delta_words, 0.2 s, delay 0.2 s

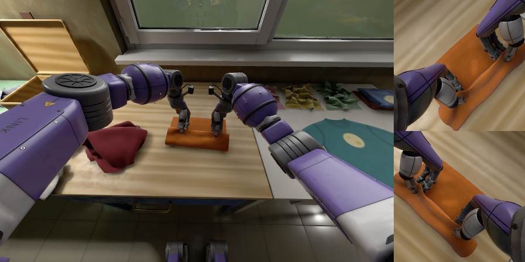R 81 470 347, -11 68 -73, -14 71 69, 5, tips 16 30 125, 21 51 125, 4 50 126, -12 47 121. L -62 474 364, -7 67 -74, -31 -72 -63, 5, tips 17 -34 124, 21 -54 125, 4 -53 125, -12 -50 121. Base. Head 0 53. Camera 1294, 0 80 61, 100 0 0

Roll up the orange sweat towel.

R right 1 down 3 tipaway 0 close 5t499513496i499496498m500496498r500500500 L left 2 down 1 away 1 tipleft 1 close 5t499489497i500506498m500502499r500500500 B500500500
